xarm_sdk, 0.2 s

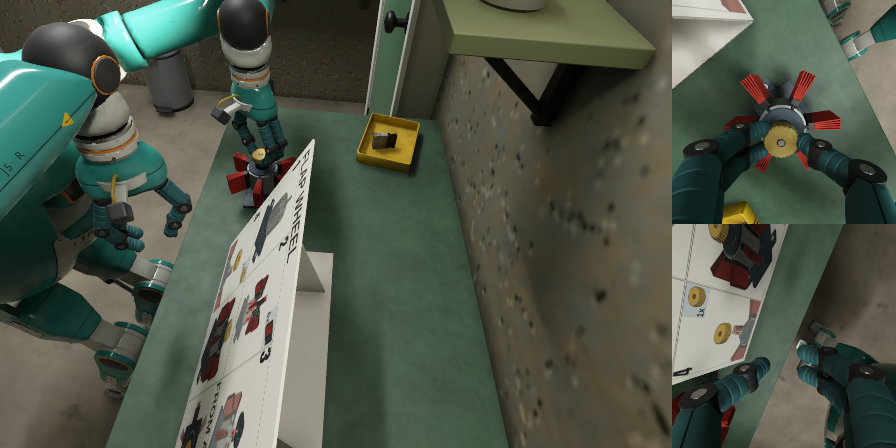R 380 -143 170, -1 0 -100, -87 -48 1, 26, tips 0 -22 145, 12 21 146, -12 21 147. L 457 111 116, 1 -1 -100, -85 53 -1, 24, tips 0 20 145, 12 -21 146, -12 -21 146. Base. Camera 644 -435 591, -4 64 -77, 99 13 6
right.set_servo_cartesian([380.3, -142.6, 170.2, 179.6, -0.1, -61.0])
right.set_gripper_position(175)
right.move_thumb(0.0, -22.2, 145.3)
right.move_index(11.5, 20.7, 146.2)
right.move_middle(-11.5, 20.9, 146.5)
left.set_servo_cartesian([457.1, 110.9, 115.8, -179.5, -0.2, -122.2])
left.set_gripper_position(160)
left.move_thumb(0.0, 19.9, 144.8)
left.move_index(11.5, -20.8, 146.3)
left.move_middle(-11.5, -21.3, 146.3)
base.move(0.0, 0.0, 0.0)

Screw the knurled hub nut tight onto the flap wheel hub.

right.set_servo_cartesian([380.2, -142.5, 169.8, 179.6, -0.1, -61.0])
right.set_gripper_position(174)
right.move_thumb(0.0, -22.3, 145.3)
right.move_index(11.5, 20.2, 146.4)
right.move_middle(-11.5, 21.0, 146.5)
left.set_servo_cartesian([457.5, 112.0, 115.8, -179.6, 0.0, -142.6])
left.set_gripper_position(166)
left.move_thumb(0.0, 21.4, 144.8)
left.move_index(11.5, -22.3, 146.3)
left.move_middle(-11.5, -22.8, 146.3)
